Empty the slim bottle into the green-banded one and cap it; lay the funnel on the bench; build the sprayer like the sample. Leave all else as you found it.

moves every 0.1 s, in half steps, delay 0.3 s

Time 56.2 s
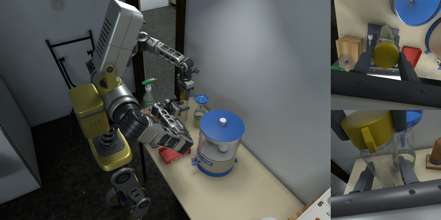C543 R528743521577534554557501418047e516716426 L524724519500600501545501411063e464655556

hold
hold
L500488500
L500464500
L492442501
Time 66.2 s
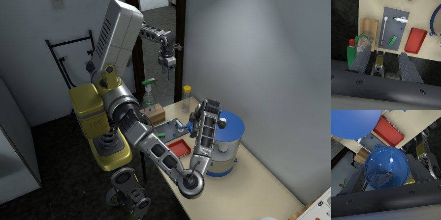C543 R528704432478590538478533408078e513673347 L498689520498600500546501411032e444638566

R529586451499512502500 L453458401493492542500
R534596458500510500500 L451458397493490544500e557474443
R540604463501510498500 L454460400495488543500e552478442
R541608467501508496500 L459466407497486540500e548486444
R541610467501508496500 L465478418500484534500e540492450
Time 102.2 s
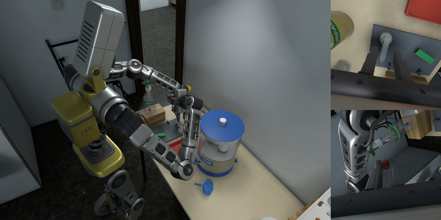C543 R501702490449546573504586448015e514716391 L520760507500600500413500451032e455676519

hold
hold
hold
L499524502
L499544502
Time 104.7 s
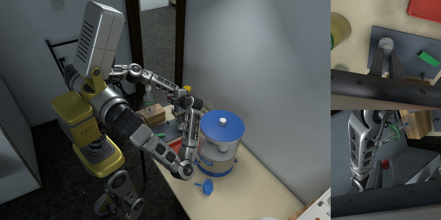C543 R501702490449546573504586448015e514716391 L520762507501600500410501456013e454679519

L488474511499572489500
L487476510499574489500
L488474508499576489500
L487474510499574486500
L485472508499574486500
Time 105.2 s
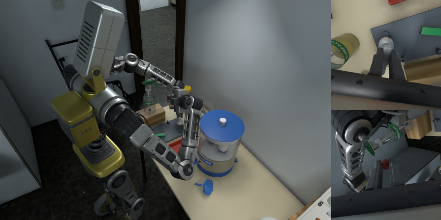C543 R501702490449546573504586448015e514716391 L517753509509599494403510522013e448672531

L482468506500574487500
L479466503500574487500
L473464501499574486500
L470460498499574486500
L469456497496574486500
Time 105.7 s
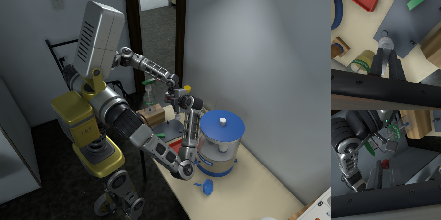C543 R501702490449546573504586448015e514716391 L512746511514598487436519574013e440668541

L464454493495574485500
L460450492493574486500
R499500502 L457446489492574485500
R492506506 L454444486492574482500
R485508514 L451444487489572480500
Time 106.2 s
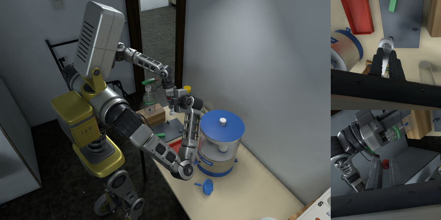C543 R501702490449546573504586448015e514716391 L502732510513595471508528596013e430666550

R488506511 L451442487487570478500e458496522
L454444486487568478500e464496517
L461452487489558480500e470496514
L471464491490544484500
L484480497494524489500
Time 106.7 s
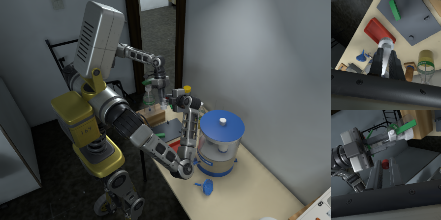C543 R499703492449546573504586448015e513717393 L490718506508589456564529571013e418665556

hold
L500500500
L501500498
hold
hold
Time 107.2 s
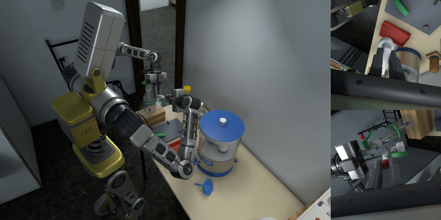C543 R499703492449546573504586448015e513717393 L486713505506586450579526555013e415665557

R492506512
R485512521
R483512520
R487508512
R491506511
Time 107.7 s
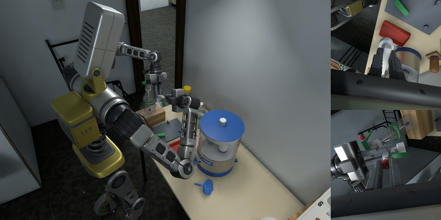C543 R497705494449546572504586448015e513718395 L486713505506586450579526555013e415665557

R490506512
R490506512
R488508511
R489506509
hold
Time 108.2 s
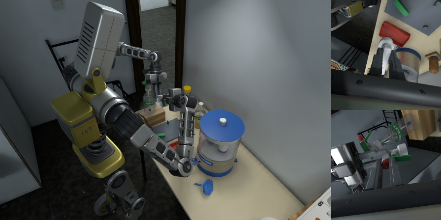C543 R495707497449546573504585448015e512719397 L486714506506587451579526555013e415665558

hold
R488506511
R483510514
R480510517
R479512519
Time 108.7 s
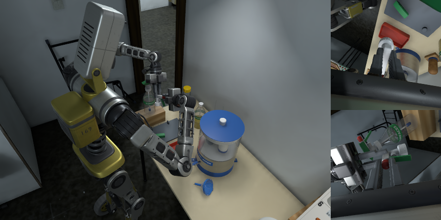C543 R494707498449546573504585448015e512719397 L485714506505587451579527556013e415665558

R477512520
R476512522
R475514523
R475512523
R475512520
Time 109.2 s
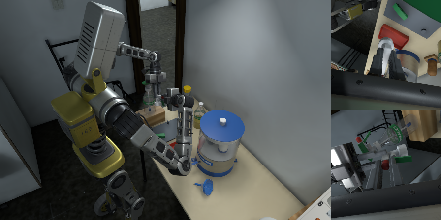C543 R492709500450547573504585448015e511720399 L485715507504588452579527556013e414665558

hold
hold
R485504508
R492500501
R497496497
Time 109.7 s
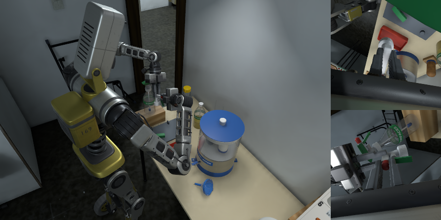C543 R492709501450547573504585448015e511721400 L484715508504588453578527556013e414665558

R501494493
R506492490
R509492489
R508494491
hold
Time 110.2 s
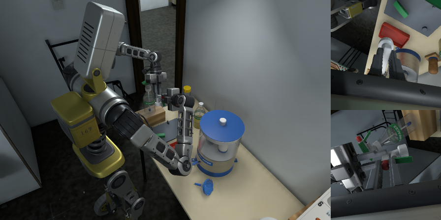C543 R493707498449546572504585448015e512719398 L486713505506587451579526555013e415664557

hold
hold
hold
B502500495
B509500482
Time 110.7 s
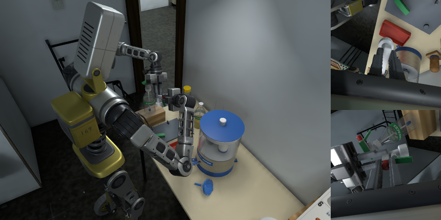C543 R494707498449546572504585448015e512719397 L487713505506586450579526555013e416665557

B518499464
L502504504 B526499449
R508500497 B529499442
B528499445
B522499456
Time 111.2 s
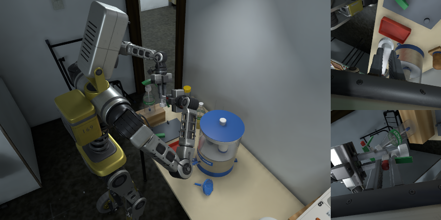C543 R504707494456546577499585448015e513719392 L498713502502586450584526547013e432665561

B514499472
hold
R500498497 L495502506
hold
L498502506
